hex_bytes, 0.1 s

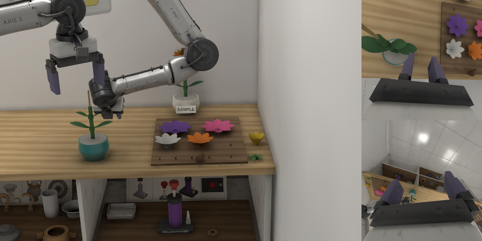R -247 435 1264, 0 100 0, -86 0 -52, 94. L -252 743 1842, 6 71 71, 100 0 -9, 34. Base. Camera 927, -1 39 92, 100 3 0

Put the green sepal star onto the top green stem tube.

8008008008008008000007F592684D798800870A2D800800800
